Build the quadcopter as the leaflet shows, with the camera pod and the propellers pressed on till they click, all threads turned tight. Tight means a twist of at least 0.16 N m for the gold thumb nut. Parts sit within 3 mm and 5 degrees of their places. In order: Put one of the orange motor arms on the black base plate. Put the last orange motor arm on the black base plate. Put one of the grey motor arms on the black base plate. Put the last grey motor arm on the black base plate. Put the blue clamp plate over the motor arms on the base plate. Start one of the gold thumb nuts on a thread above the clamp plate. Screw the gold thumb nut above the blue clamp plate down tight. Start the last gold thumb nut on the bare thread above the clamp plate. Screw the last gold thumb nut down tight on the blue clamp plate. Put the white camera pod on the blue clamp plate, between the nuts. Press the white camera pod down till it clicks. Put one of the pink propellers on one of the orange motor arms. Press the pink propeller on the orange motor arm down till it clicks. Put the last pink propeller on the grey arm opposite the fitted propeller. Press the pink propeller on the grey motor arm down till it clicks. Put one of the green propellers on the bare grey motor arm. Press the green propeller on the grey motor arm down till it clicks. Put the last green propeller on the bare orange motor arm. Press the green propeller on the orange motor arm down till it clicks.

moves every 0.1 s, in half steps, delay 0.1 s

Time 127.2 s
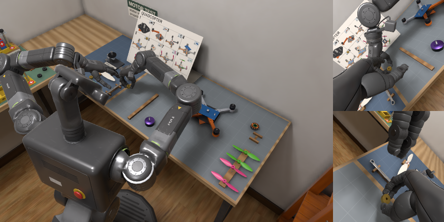C549 R451720480500600499410500544015t515532624i524562625m507561625r490542558l478542552e521672410 L426693455500600500417501444047t574427595i525367608m504361615r485378615l466396602e332669454

Lt492490493i499500501m500496496
Lt498506506i494520518m500520512r500507506l499500499
Lt495521513i491552529m500569517r502547522l501518513
Lt483534512i493579522m501597483r506589503l510561514
Lt468541502i497569507m502576455r507587463l516578483
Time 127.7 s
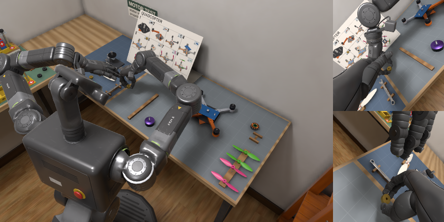C549 R451720480500600499410500544015t515532624i524562625m507561625r490542558l478542552e521672410 L426693455500600500417501444011t561407583i520381618m504381622r483373611l460383591e332669454

Lt466542496i500538497m502533456r504550447l513557460
Lt469542495l509520463
Lt471542491i500508498l503502484
Lt473540492i499507498m500500497r500500497l501500495
R503484497t501503499l501499501 Lt474540491i499507498m500500498
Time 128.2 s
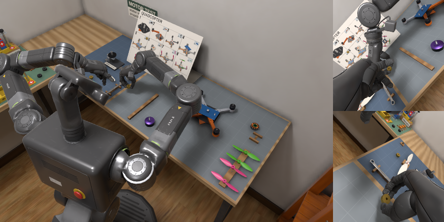C549 R451720480500600499410500544015t515532624i524562625m507561625r490542558l478542552e521672410 L426693455500600500417501444000t552413590i516443627m506457576r490460567l478462562e332669454

R508458494502498501500t501502500e501476496 Lt486544483i498506498
R532436487502492501500i499498500r500499501l501499502 L516500495501504498500t490531496i498502499
R564432473500484500500 L543504491504508495500t493514500i497497501e528492516
R596446460500478500500 L577512490505514491500i496494502
R613464454500474500500r500500501 L603518488509520486500t493511501i496493501
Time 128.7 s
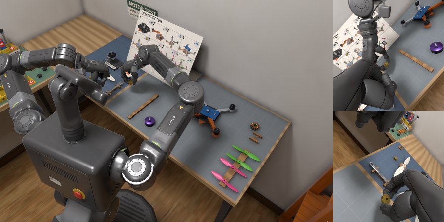C549 R457710478500600500408500540016t515531624i523563625m507561625r490541559l479540554e524668407 L429694454502600501416502446000t531446582i519461621m506457574r490460566l478462560e334669455

R618478451500472500500t500502500r500500502l500500501e558512454 L619522485508524482500t495510501i496491501
R617482453498472499500t500501500m499500500l500500502e548506457 L623522485509524480500t495511502i495488503
R615484452498472499500i500499499r500499502e544508456 L623520486509524480500i494485505
R616486450500472500500r500499502l500500502e539506458 L623522486509526480500t497506500i496491503
R618490451500472500500i500499500 L623522486507526479500t498503498i497496502
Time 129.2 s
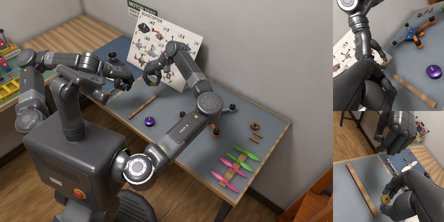C549 R488704465499600500401499515017t515530625i523563625m506561625r490541562l479540556e540670393 L462700452518598506408519466000t527456584i518455621m506457574r490460566l478462560e359673466

R618492451501472498500m501500500r500500501 L623522486505524479500t498501498i497493503
R618502451499472497500r500500501l501499501 L625524487505524479500t498500498i499500501
R615506452498472499500e519506475 L624522489505524479500t498499499i499501500e589540507
R617510453498472499500r500500501e516504478 L624522489503526478500t497499499i500503500e589538500
R615512452499472497500e512504483 L621522490503524478500e589540494
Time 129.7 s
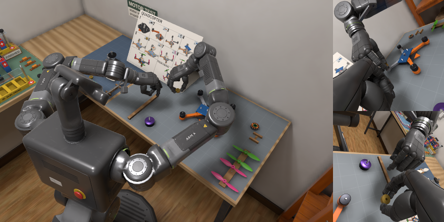C549 R518704453499600501400499491017t515530625i523563626m507561625r490540563l479539558e547672384 L494706449535593504408536487000t523457581i517450624m506457574r490460566l478462560e382682469

R611512453499472497500e508506488 L617522491501524477500i500502500e586540489
R598512459499476497500e504504495 L604518493501520479500t499499499i500503500e577532484
R591514463499478497500e499490497 L597518495500520481500i501504499
R581520466499478497500e493468502 L592518495500518481500i500501500
R581526466498478499500e484454509 L590522495499518483500i500498501
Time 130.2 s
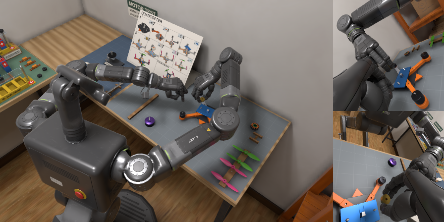C549 R542707444499600500404499472017t515530625i523563626m507561625r490540564l479539558e549672382 L520710446549587497413549503000t521456580i517454624m506457574r490460566l478462560e399688466

R567532472501484498500e488466511 L580524495499516485500
R542538482501490498500e493498508 L559528499500512487500i500499500
R518534491e497512508 L534522499499506491500
R504520495 L513512500
Li500501500
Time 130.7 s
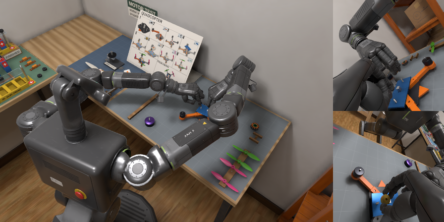C549 R556716438499600500408499460017t515530625i523563626m507561625r490540564l479539558e547667382 L538717445557582490420558513000t521456580i517452624m506457574r490460566l478462560e413695459

Li500502500
Li500501500
R496498499 Li500499500
hold
L494498498
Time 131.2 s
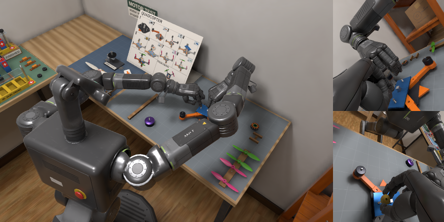C549 R557716438500600500408500460017t515530625i523563626m507561625r490540564l479539558e547667382 L538717445558581490420558513000t521456580i517453624m506457574r490460566l478462560e414696459

L494496500
L494496500i500498501
hold
hold
Li499499500
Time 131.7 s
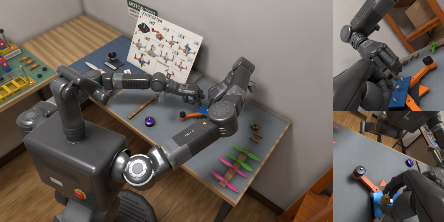C549 R556717438500600500408500460017t515530625i523563626m507561625r490540564l479539558e547667382 L538717445558581490420558513000t521456580i518453624m506457574r490460566l478462560e413696459

R496498499 L499500497
R496506501 L499512497
R493516502 L499526497
R494520500 L498534499503500499500
R496516499 L498532499
